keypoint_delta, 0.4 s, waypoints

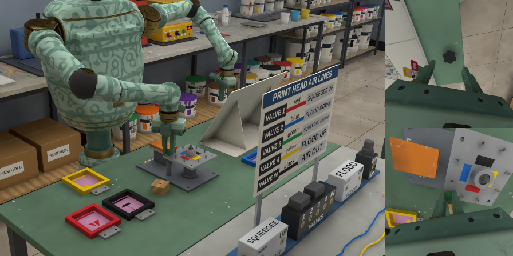R -62 721 1485, 1 100 1, 96 -1 -27, 15. L 175 730 2054, 0 100 0, -42 1 91, 64. Base. Camera 830, 1 39 92, 100 -3 0

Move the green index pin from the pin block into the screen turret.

R500502500505499497494499500 L500500500 B500500500
